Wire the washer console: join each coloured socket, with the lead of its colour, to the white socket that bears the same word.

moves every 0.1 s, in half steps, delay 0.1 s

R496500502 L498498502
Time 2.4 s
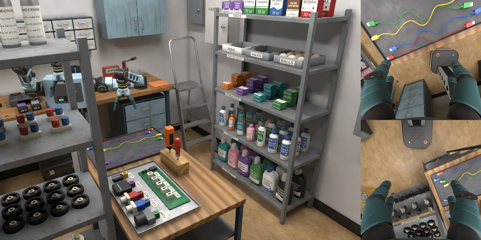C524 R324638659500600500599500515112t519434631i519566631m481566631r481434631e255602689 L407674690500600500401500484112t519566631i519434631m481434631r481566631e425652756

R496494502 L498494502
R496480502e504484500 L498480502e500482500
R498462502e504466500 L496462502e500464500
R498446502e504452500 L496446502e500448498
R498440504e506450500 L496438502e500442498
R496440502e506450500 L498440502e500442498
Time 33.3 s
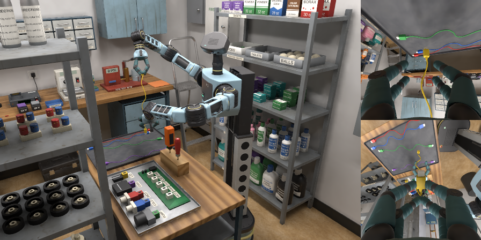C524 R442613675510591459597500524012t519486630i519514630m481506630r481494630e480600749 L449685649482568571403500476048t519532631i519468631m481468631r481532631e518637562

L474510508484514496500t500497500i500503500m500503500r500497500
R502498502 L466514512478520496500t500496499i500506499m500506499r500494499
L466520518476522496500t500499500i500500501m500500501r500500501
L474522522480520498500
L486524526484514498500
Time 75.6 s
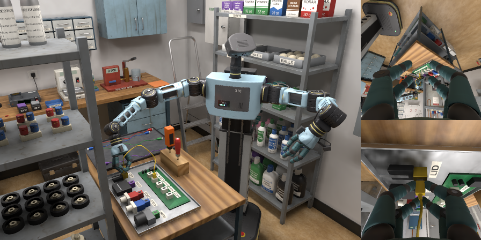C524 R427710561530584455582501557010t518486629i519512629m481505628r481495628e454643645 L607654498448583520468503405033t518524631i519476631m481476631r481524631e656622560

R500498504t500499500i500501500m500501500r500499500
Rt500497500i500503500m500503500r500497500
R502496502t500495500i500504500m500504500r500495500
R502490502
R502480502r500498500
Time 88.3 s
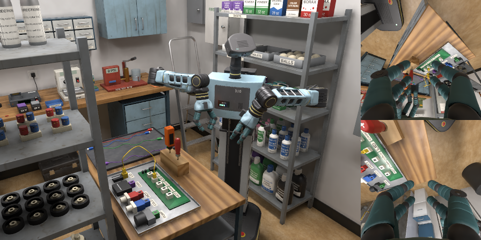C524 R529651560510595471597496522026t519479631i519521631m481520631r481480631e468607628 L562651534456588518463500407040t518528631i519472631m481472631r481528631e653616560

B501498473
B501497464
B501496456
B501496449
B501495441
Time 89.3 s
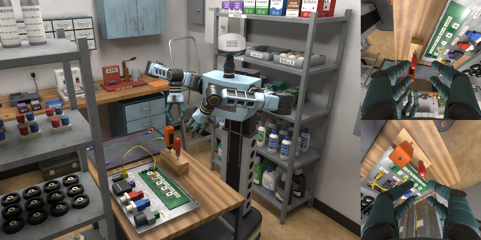C524 R490651588499595470599496484026t519479631i519521631m481520631r481480631e460607671 L511651552466588533431500427040t518528631i519472631m481472631r481528631e609616542

B501493418
B501493418
B501493419
B502494420
B502494422
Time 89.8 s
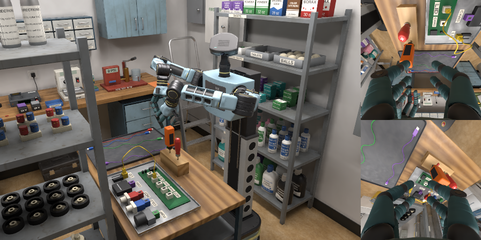C524 R471651617491595471590496458026t519479631i519521631m481520631r481480631e465607708 L481651576476588541414500449040t518528631i519472631m481472631r481528631e569616540

B501494426
B501494432
B501495438
B501496444
B500496451
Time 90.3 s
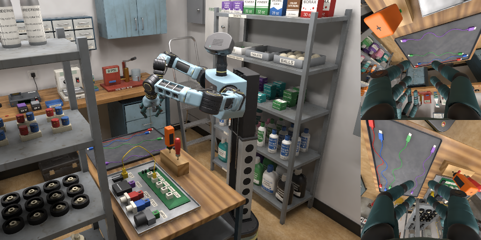C524 R460651651483595475575496433026t519479631i519521631m481520631r481480631e479607738 L458651609489588546403500476040t518528631i519472631m481472631r481528631e534616549

B500497459
B501497468
B501498477
B500499486
hold
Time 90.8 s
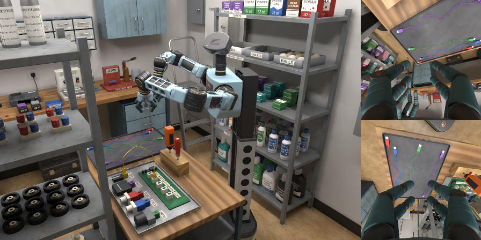C524 R458651666480595477566496425026t519479631i519521631m481520631r481480631e489607752 L451651624494588547401500488040t518528631i519472631m481472631r481528631e517616557

hold
hold
hold
hold
hold
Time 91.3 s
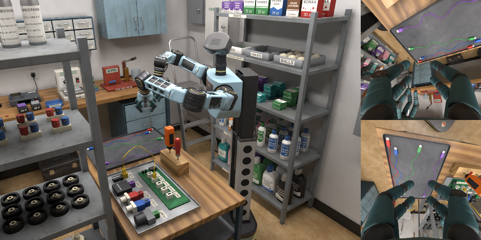C524 R458651666479595478565496424026t519479631i519521631m481520631r481480631e490607752 L451651625495588547401500489040t518528631i519472631m481472631r481528631e516616557

hold
hold
R502514500502504498500 L502498510t500504500i500496500m500496500r500504500
R502534500502508496500 L498498520
R500566502506514494500 L496500526498502500500m500496500r500504500
R500590502508518492500 L496500526
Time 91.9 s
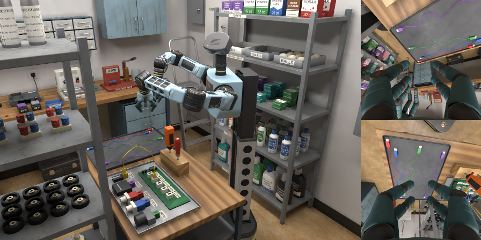C524 R458653666480596478564496423026t519479631i519521631m481520631r481480631e490608752 L451651626495588547401500489043t518530631i519471631m481471631r481529631e516616558

R500610502510524488500 L498498518
R500620500510526488500
R500624500510526488500
R500624498510526488500
R500618500510524488500e478542464
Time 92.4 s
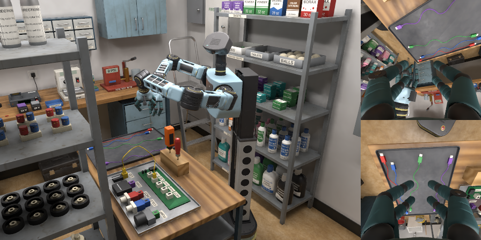C524 R458678667486598489549497413026t519479631i519521631m481520631r481480631e485616746 L450651630495588546401500489048t518532631i519468631m481468631r481532631e514615560

R500610502508522490500e482538466
R502590502506516494500e486536472
R502570502e490532480
R502546500502504500500
R502530502
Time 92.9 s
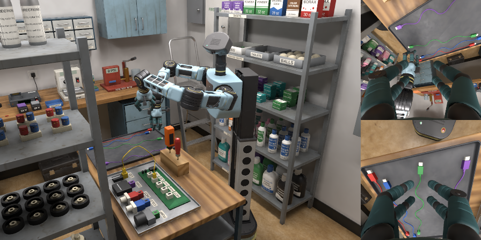C524 R457701667492600497535500406026t519479631i519521631m481520631r481480631e481624739 L450651630495588546401500489048t518532631i519468631m481468631r481532631e514615560

hold
R502504502
hold
hold
R502512502500502500500
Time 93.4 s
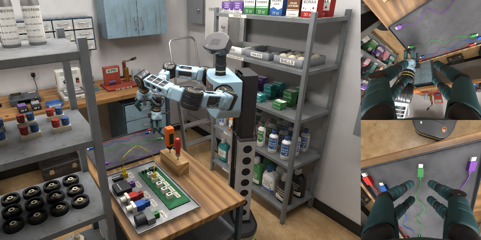C524 R457705667492600497535500406026t519479631i519521631m481520631r481480631e480626739 L450651630495588547401500489048t518532631i519468631m481468631r481532631e514615560

R502526502500504500500
R502546502500506500500
R502556502500506500500 L502500502
R502558502498506500500
R502550504
